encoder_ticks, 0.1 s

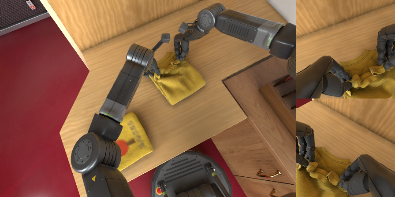R joints 85 14 -107 40 115 -55 13, 614 -89 852, -44 21 -88, 89 26 -38, 0, tips 15 36 125, 21 50 126, 4 51 126, -13 47 122, -27 49 109. L joints 65 15 -66 65 56 -71 64, 588 26 853, -29 -39 -88, -91 -17 37, 0, tips 16 -37 125, 23 -51 126, 5 -50 125, -12 -47 122, -28 -49 110. Torso joints 312. Base. Camera 245 159 1532, 33 -8 -94, -33 -94 -3
3010,2204,831,2509,3352,1422,2191,0,15,36,125,21,50,126,4,51,126,-13,47,122,-27,49,109,2787,2222,1298,2785,2680,1244,2779,0,16,-37,125,23,-51,126,5,-50,125,-12,-47,122,-28,-49,110,312,0,0,2048

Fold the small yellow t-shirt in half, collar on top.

3007,2199,834,2497,3354,1419,2185,0,19,70,110,19,33,118,5,44,121,-13,47,122,-27,49,109,2787,2223,1298,2782,2681,1246,2776,0,19,-68,110,19,-34,118,5,-42,121,-12,-48,122,-28,-49,109,312,0,0,2048
